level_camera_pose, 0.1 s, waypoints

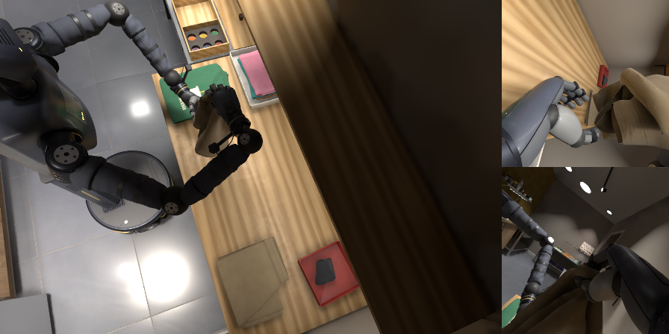R -66 843 515, -36 69 62, -35 -72 60, 0, tips 23 45 121, 21 62 127, 5 55 125, -13 50 121, -28 52 109. L -130 1131 595, 21 -22 -95, -79 -61 -3, 52, tips 15 -13 124, 21 -80 125, 4 -81 125, -12 -81 122, -28 -83 110. Base. Camera 2136, 7 95 32, 100 -7 0
R484711379464569562465428560000t500500500i500500500m500500500r500500500l500500500 L468783399521478405421439497052t500500500i500500500m500500500r500500500l500500500 B500500500

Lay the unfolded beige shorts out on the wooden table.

Rt499531481i498471487m500490495r500501500l500501500 L469782393520476405424435501050t499499500i500501500r500501500l500501500
